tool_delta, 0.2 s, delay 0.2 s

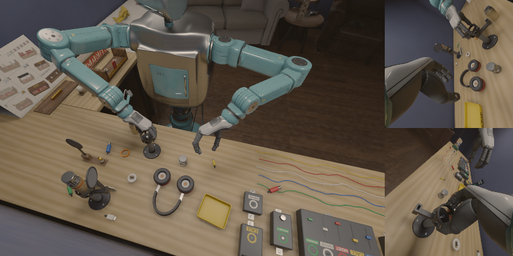R -199 673 463, 0 100 0, 89 0 -45, 50, tips 15 11 124, 21 77 125, 4 77 125. L 56 592 344, -8 92 -39, 97 17 20, 42, tips 15 -18 125, 21 -75 126, 4 -76 125. Base. Camera 823, 0 80 60, 100 0 0

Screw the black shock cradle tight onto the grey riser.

R502501501501501548485t502520497i499487498m500492498 L500500500t500500500i500500500m500500500 B500500500
